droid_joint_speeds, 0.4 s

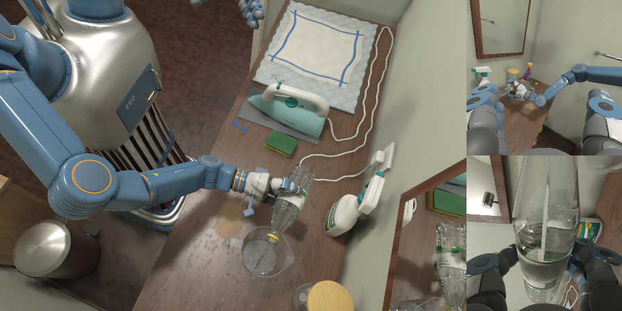R joints 36 95 36 81 141 62 -46, 679 -116 177, 99 10 0, 0 -2 -100, 53, tips 0 -39 115, 16 36 118, -15 36 117. L joints 25 25 -8 130 74 76 -54, 397 145 439, 37 -93 -7, -88 -37 31, 115, tips 0 72 116, 15 -71 117, -15 -71 117. Torso joints 416. Camera 616 -382 880, -14 40 -90, 93 38 2

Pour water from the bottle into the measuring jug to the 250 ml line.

[0.01, 0.00, 0.01, 0.01, -0.01, 0.00, 0.02, 0.67, 0.000, 0.000, 0.000, 0.000, 0.000, 0.000, 0.000, 0.000, 0.000, 0.00, 0.00, 0.00, 0.00, 0.00, 0.00, 0.00, 0.00, 0.000, 0.000, 0.000, 0.000, 0.000, 0.000, 0.000, 0.000, 0.000, 0.000]
